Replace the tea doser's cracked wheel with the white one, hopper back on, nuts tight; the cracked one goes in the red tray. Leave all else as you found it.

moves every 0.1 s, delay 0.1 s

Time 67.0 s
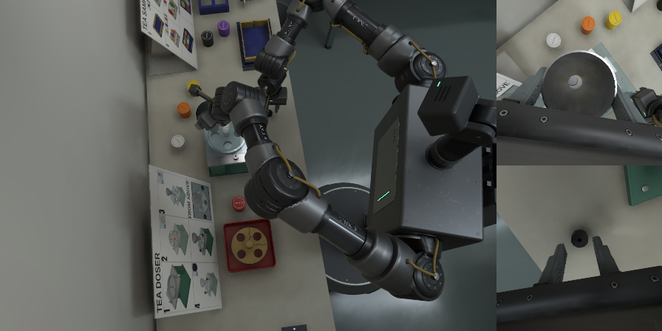C570 R519819417500600500400500501040e548715458 L471762383468590530569500572088e515685304

L501513498
hold
hold
hold
hold
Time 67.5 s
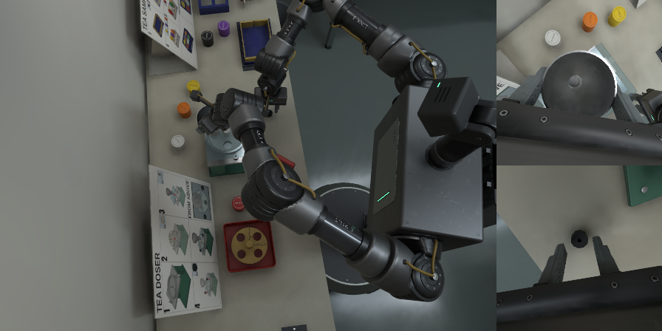C570 R519819416500600500400500501040e548715458 L471767382468590531570500572088e513690304

hold
L500498499
R500499499 L501498499
hold
hold
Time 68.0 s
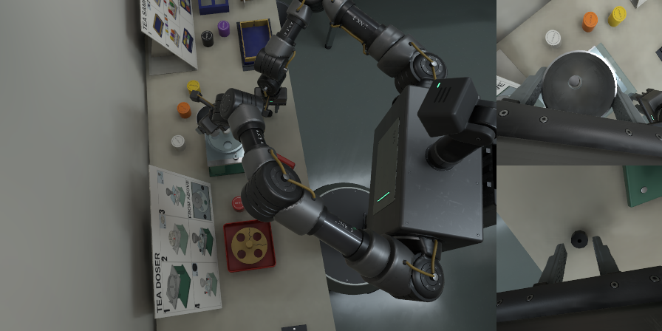C570 R519818416500600500400500501040e548715458 L471767382468590531570500572088e513689304

hold
L500502499
L500505499
L500508500
L500509500
L501511500
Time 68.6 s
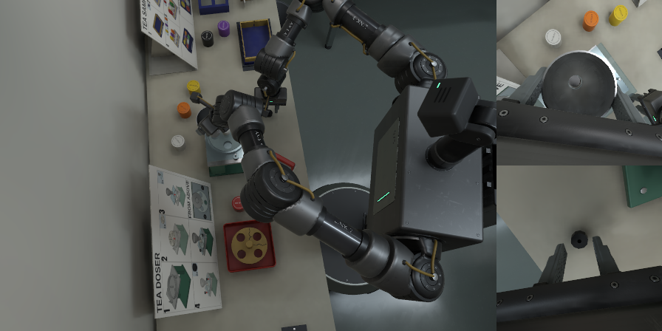C570 R519818416500600500400500501040e548715458 L470769382468590531569500572088e513691304

L501510499
hold
L500501499
hold
hold
L500501500500500500521
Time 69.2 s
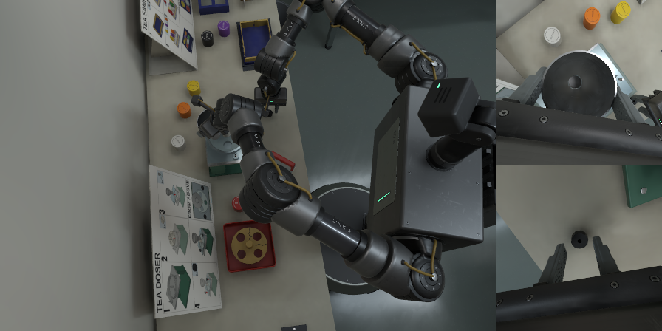C570 R519818416500600500400500501040e548715458 L470773382468590531570500572088e512693304

hold
hold
hold
hold
hold
L506498494
